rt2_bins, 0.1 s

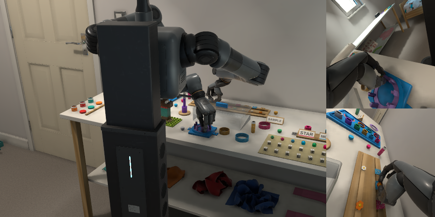R 636 -171 20, 3 -1 -100, 62 78 1, 2, tips 17 32 108, 25 56 110, 6 45 64, -14 43 56. L 245 -194 38, -5 -8 -100, 67 73 -9, 0, tips 17 -35 124, 24 -55 125, 6 -45 64, -14 -43 56. Base. Camera -1179 -463 725, 88 29 -38, 30 -95 -3

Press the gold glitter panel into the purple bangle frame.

0 128 128 128 128 128 128 246 128 126 128 128 130 128 128 128 128 128 128 128 128 128 128 128 128 128 255 128 128 128 128 128 128 128 128 128 128 128 128 128 128 128
